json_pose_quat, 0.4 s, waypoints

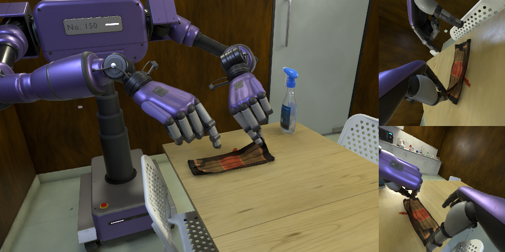R 849 254 864, 3 35 -94, 84 50 22, 99, tips 27 -6 219, 27 163 220, 11 77 130, -17 70 116, -37 68 104. L 831 499 815, 39 33 -86, -80 59 -14, 0, tips 25 -71 219, 28 -94 221, 11 -78 110, -17 -75 98, -39 -73 89. Camera 1632 -2 1272, -88 26 -40, 31 95 -6
{"right": {"position": [0.849, 0.254, 0.864], "rotation": [0.072, -0.474, -0.862, -0.164], "gripper": 0.099, "thumb": [0.027, -0.006, 0.219], "index": [0.027, 0.163, 0.220], "middle": [0.011, 0.077, 0.130], "ring": [-0.017, 0.070, 0.116], "little": [-0.037, 0.068, 0.104]}, "left": {"position": [0.831, 0.499, 0.815], "rotation": [0.261, -0.452, 0.851, 0.057], "gripper": 0.000, "thumb": [0.025, -0.071, 0.219], "index": [0.028, -0.094, 0.221], "middle": [0.011, -0.078, 0.110], "ring": [-0.017, -0.075, 0.098], "little": [-0.039, -0.073, 0.089]}}

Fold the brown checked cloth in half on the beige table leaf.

{"right": {"position": [0.850, 0.259, 0.840], "rotation": [0.116, -0.478, -0.863, -0.113], "gripper": 0.079, "thumb": [0.027, 0.008, 0.218], "index": [0.027, 0.144, 0.220], "ring": [-0.017, 0.071, 0.116]}, "left": {"position": [0.831, 0.498, 0.815], "rotation": [0.260, -0.452, 0.852, 0.057], "thumb": [0.027, -0.088, 0.213], "index": [0.031, -0.076, 0.215], "ring": [-0.018, -0.075, 0.098], "little": [-0.038, -0.073, 0.089]}}
